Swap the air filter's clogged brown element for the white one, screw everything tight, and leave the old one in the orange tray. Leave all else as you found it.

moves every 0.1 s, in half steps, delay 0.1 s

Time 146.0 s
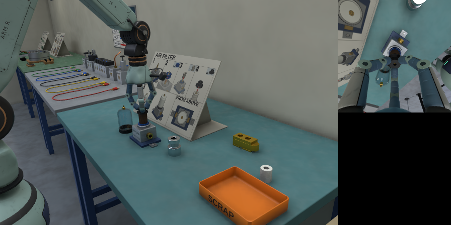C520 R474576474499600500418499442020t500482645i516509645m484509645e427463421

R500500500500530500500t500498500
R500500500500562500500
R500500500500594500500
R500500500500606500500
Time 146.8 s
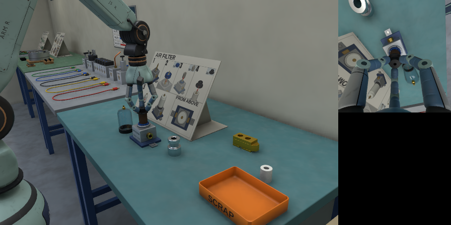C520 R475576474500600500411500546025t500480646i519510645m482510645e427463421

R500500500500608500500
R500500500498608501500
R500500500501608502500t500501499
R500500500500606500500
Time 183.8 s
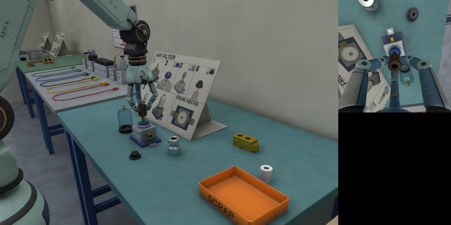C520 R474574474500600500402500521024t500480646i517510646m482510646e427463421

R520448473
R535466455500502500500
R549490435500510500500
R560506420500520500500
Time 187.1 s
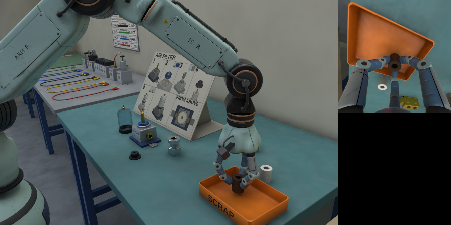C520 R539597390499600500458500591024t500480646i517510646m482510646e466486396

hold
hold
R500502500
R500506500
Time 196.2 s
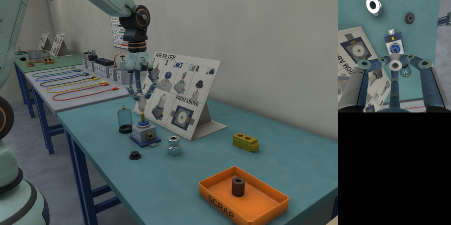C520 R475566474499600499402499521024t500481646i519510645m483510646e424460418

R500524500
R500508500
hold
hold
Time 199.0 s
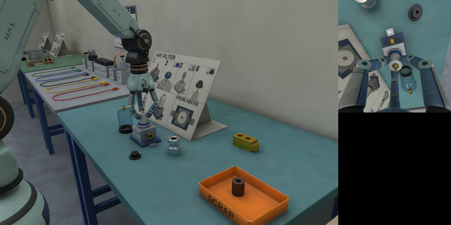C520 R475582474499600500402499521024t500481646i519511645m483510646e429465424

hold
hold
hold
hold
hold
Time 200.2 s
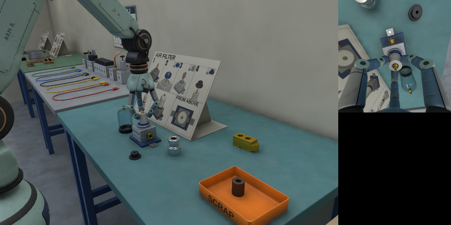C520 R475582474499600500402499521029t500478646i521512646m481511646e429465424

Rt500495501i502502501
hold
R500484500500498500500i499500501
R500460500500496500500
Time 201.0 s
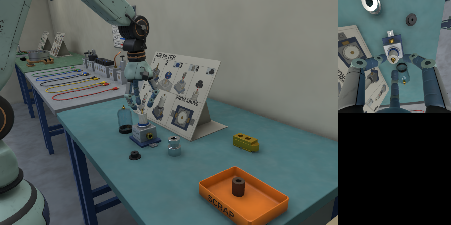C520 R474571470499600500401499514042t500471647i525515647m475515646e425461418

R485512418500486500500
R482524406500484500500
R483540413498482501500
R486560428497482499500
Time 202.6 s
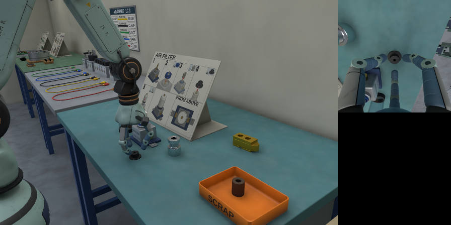C520 R469599443499600500400499492042t500471647i525515647m475515646e430462416

R500518500
R500506500
hold
hold
Rt500506500i496497500m503498501
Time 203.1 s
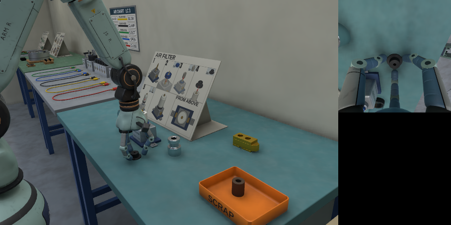C520 R469603443499600500400499492042t500471647i525515647m475515646e433465418

hold
Ri496497500m504498500
Rt500506500i495497500m505497500
Rt500505500i495498500m505497500
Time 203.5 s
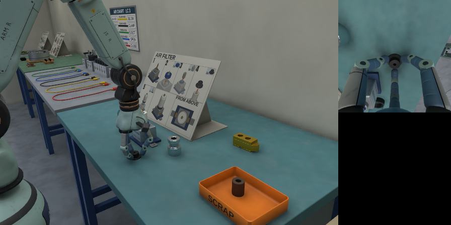C520 R469603443499600500400499492033t500477647i521512647m477513647e433464418

Rt500505500i495498500
Rt500506500i495497500m505497500
Rt500506500i495497500m505497500
Rt500503498i496497498m505497498
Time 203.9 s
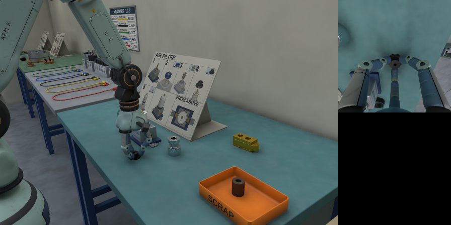C520 R469603443499600500400499492023t500482647i517510647m482511647e433464418

Rt500508495i488493493m512493493
Rt500514492i482489488m519489488
Rt500515492i480489488m519489488
R500496500i481490489
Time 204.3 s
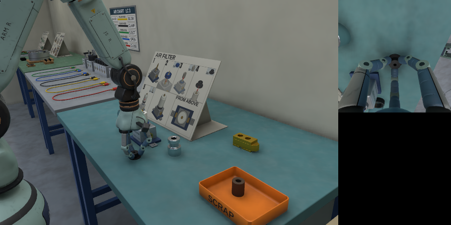C520 R469603443499600500400499492020t500483646i516508646m484510646e433464418

R500472500m518490490
R500442500500496500500
R497412499500484500500
R499396503500472500500
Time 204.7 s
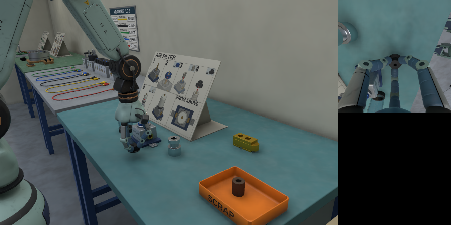C520 R469594443499600500401499489020t500483646i516509646m484510646e429461415

R503392514498466501500
R505402532498466501500
R511426564501466502500
R519450591501466502500
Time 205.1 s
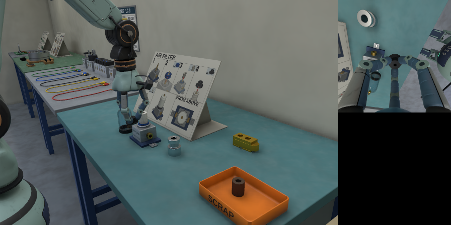C520 R470572448500600500406500465020t500483646i516509646m484510646e415455407

R520468595498468501500
R517480586500474500500
R512496572503482501500
R511514558503490501500
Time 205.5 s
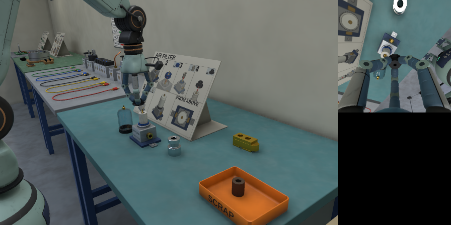C520 R473565468500600500416499445020t500483646i516509646m484510646e420458413

R508530533500496500500
R502536512
R500522500
R499506498502500499500
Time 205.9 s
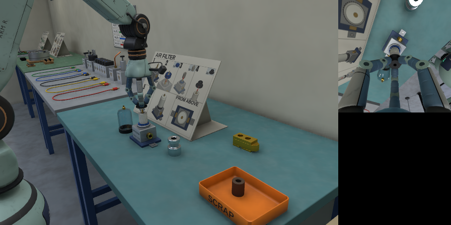C520 R474571474499600499418499443020t500483646i516509646m484510646e425461420

hold
R500500500
hold
R503504501
R503508501
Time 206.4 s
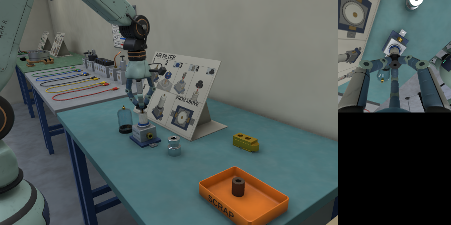C520 R474572474499600500418499443020t500483646i516509646m484510646e425462420

R503510501
R500510500
R500508500i480491489m517489490
R500508500
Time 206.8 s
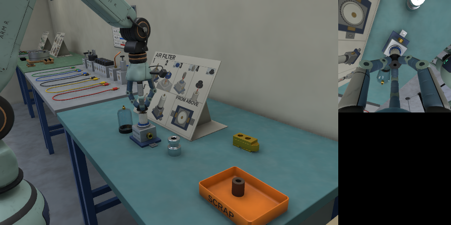C520 R475574474499600500418499443020t500483646i516509646m484510646e426462421

R500510500
R500510500
R500508500
R500508500
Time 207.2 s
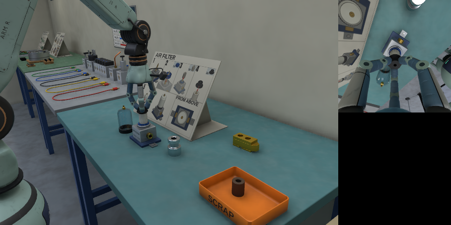C520 R475576474499600500418499443020t500484646i515510646m483509646e427463421

R500500500
hold
Ri482489489m519491490
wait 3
R500502500500516500500
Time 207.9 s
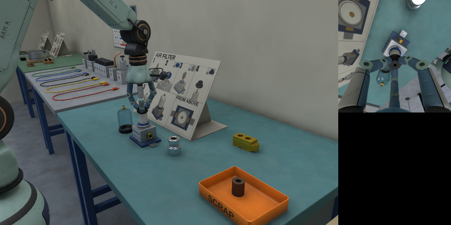C520 R475576474499600500418499443020t500484646i515510646m483509646e427463421

R500502500500536500500
R502502499500566500500
R501502497500592500500
R499502498500604500500
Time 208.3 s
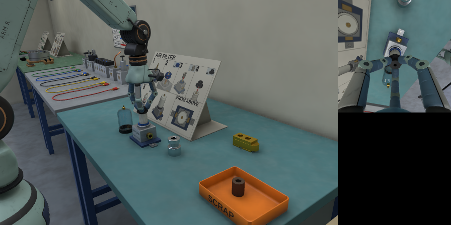C520 R475576474499600500405499468019t500484646i516508646m484511646e427463421

R499502498500608500500t500513494i480492489m517487490
R499502498500608500500
R499502498500608500500
R500502500501608502500
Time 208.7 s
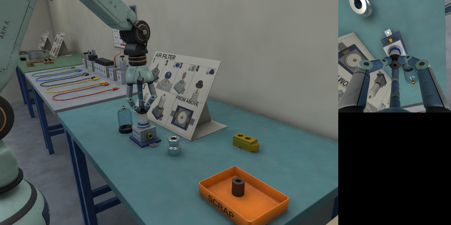C520 R475576474500600500411500545019t500484646i516508646m484511646e426462421

R498502501501608502500
R498502501498608501500
R498502501498606501500
R500502500500608500500i479493489m517487490
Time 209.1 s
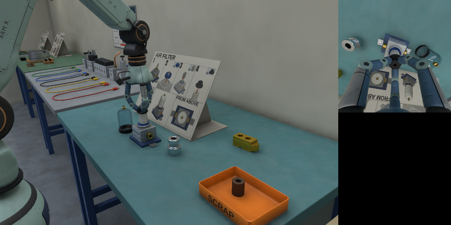C520 R474576474500600500463500593019t500484646i516508646m484511646e426462421

R500502500500608500500
R499502503501606502500
R501502502501608502500
R501502502500608500500
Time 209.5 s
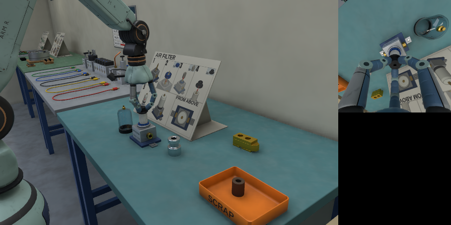C520 R474576474499600500551500586019t500484646i515508646m483510646e426462421

R501502502500608500500
R501502502500606500500
R501502502500606500500
R501502502500608500500
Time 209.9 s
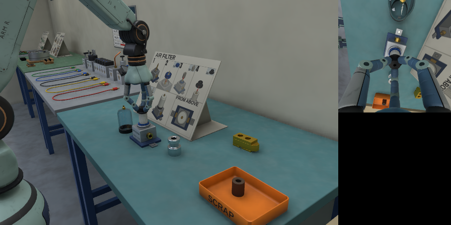C520 R474576474500600500598500522019t500484646i515508646m483510646e426462421

R501502502501606502500
R503502501501606502500
R503502501500602500500
R500502500500576500500
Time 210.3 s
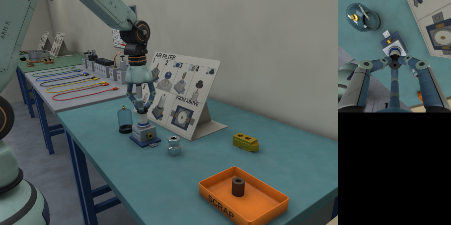C520 R474576475499600500588501452019t500484646i515509646m483510646e427463421

R500502500500550500500
R500502500500538500500
R500502500500536500500
R500502500500534500500
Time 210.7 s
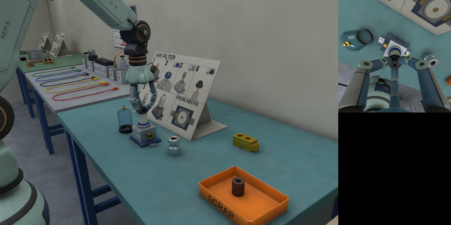C520 R474576475499600500549500413019t500484646i515509646m483510646e427463421

R500502500500534500500
R500502500500536500500
R500502500500536500500i480493489m517487489
R500502500500534500500
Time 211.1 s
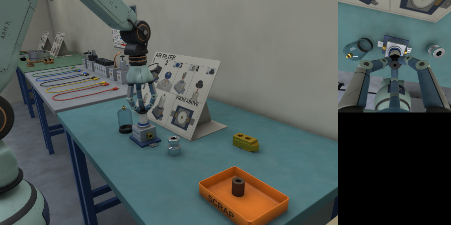C520 R475576475499600500527500404019t500484646i515509646m483510646e427463421

R500502500500534500500
R500502500500536500500
R500502500500542500500
R500502500500564500500
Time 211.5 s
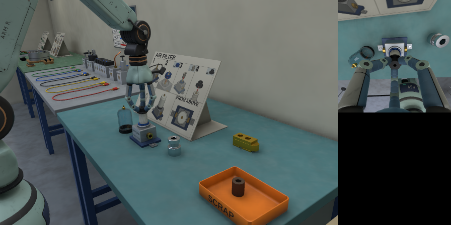C520 R475576475499600500497500400019t500484646i515509646m483510646e427463421

R500502500500584500500
R500502500500558500500
R500502500500520500500
R501502502500504500500
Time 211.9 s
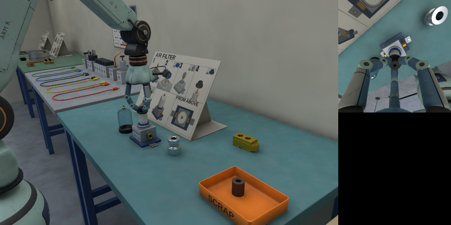C520 R475576474499600500453500412019t500484646i514509646m483510646e427463421

hold
Rt500510496i485494493m514491493
R498500501500496500500t500503499i495498498m505497498
R498500501500492500500t500499500i501500500m499500500
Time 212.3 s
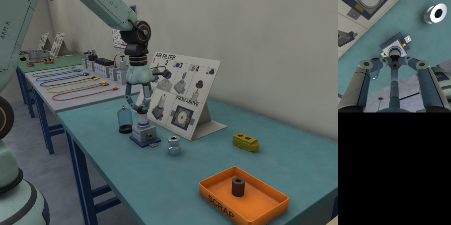C520 R475576474499600500449500414020t500484646i514509646m482510646e427463421

R497500499500482500500t500497500i503501500m497501500
R496498500500468500500t500495500i504502500m496502500
R497498499500438500500t500491500i508504500m493505500
R500500500500408500500t500491500i508504500m496503500
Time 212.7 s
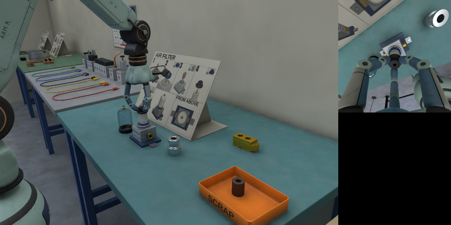C520 R474576474499600500462500408026t500480647i517511646m480511646e427463421

R500500500500396500500t500495500i505502500m498502500
R500500500500394500500
R500500500502392499500
R500500500502394499500
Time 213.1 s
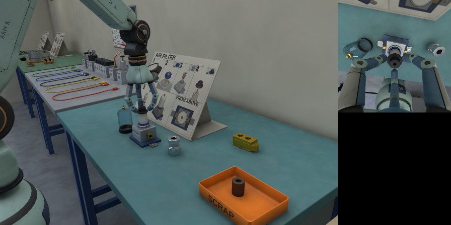C520 R474576474499600500535500406039t500472647i524514646m476514647e427463421

R500500500500392500500
R500500500500392500500
R500500500500392500500
R502500499500394500500
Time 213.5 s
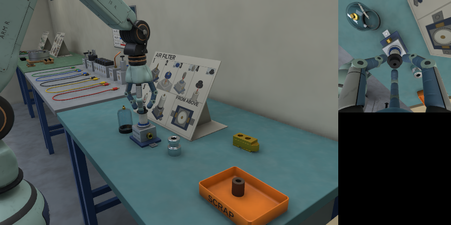C520 R474576474499600500592501462039t500473647i524514646m476514647e427462421

R500500500500392500500
R500500500500394500500
R500500500502392499500
R500500500502392499500
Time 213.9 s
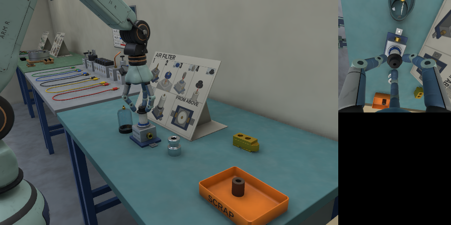C520 R474576474499600500591501541039t500473647i524514646m476514647e427463421

R500500500500394500500
R500500500499392498500
R501500502499394498500
R500500500500392500500
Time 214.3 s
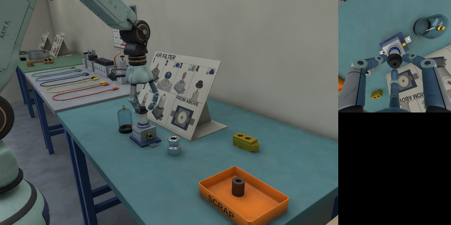C520 R474576474499600500532500595039t500473647i524514646m476514647e426462421

R500500500500392500500
R500500500500394500500
R500500500500394500500
R500500500500392500500
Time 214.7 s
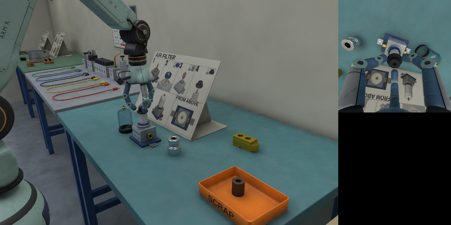C520 R474575474499600500453500588039t500473647i524514646m476514647e427462421

R500500500499394498500
R500500500499394498500
R500500500500392500500
R500500500500394500500
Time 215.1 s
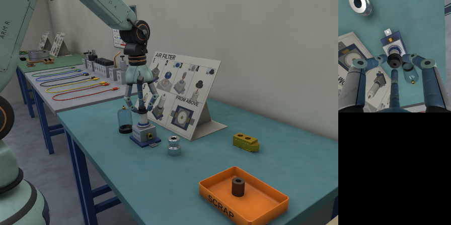C520 R474576474500600500407500536039t500473647i524514646m476514647e427463421

R500500500502392499500
R500500500502400499500
R500500500500438500500
hold
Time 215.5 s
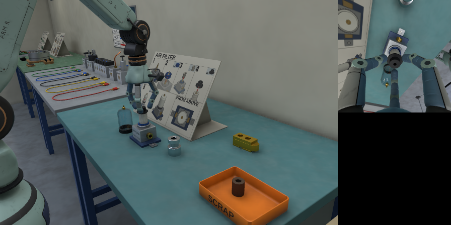C520 R474576474499600500410500456039t500473647i524514646m476514647e427462421

R500500500
R500500500500500500500
hold
Rt500505500i496498500m504498500
R500500500500504500500
R500500500500508500500t500505500i496498500m504498500
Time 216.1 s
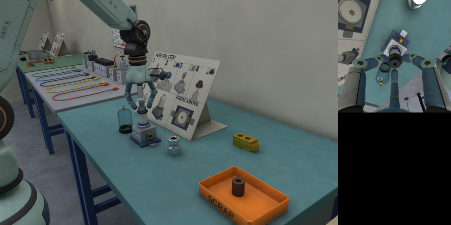C520 R474576474499600500419499441039t500473647i524514646m476514647e427463421

R500500500500516500500t500505500i496498500m504498500
R500500500500530500500t500505500i496498500m504498500
R500500500500562500500t500505500i496498500m504498500
R500500500500592500500t500505500i496498500m504497500
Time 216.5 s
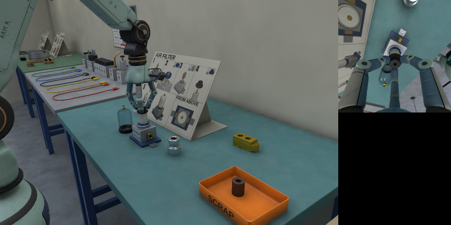C520 R474576474499600500412499453026t500480647i519511646m481511647e427463421

R499500498500604500500t500499500i500501500m504497500
R499500498500606500500i500501500m502499500
R500500500500606500500t500507496i492496496m507496496
R500500500499608503500t500515494i485491493m514491492
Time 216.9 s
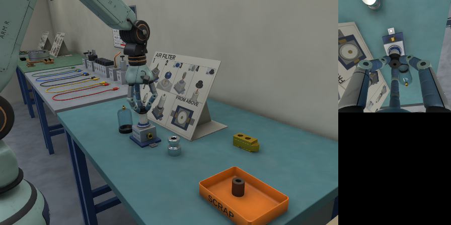C520 R474575474500600500403500525024t500480647i518511647m484510648e426462421

R500500500499608503500t500518492i480488489m518488488
R500500500500608500500
R500500500500606500500m516487489
R500500500500606500500
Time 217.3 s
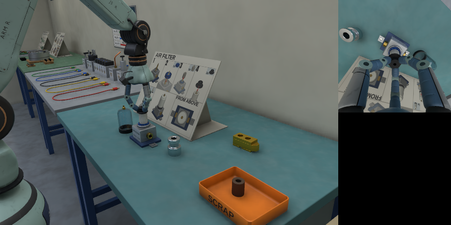C520 R474576474499600500453500588020t500482646i516509646m486510646e427463421

R500500500500608500500i482490490
R500500500500606500500
R500500500500606500500
R500500500500608500500m515486490
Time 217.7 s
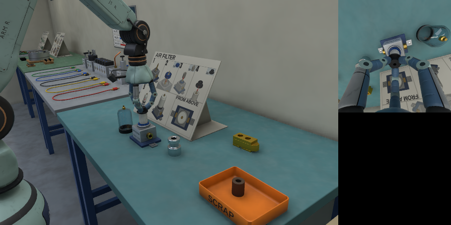C520 R474576474500600500531500595020t500482646i516510646m486510646e427463421

R500500500500606500500
R500500500500608500500
R500500500500608500500
R500500500502606499500
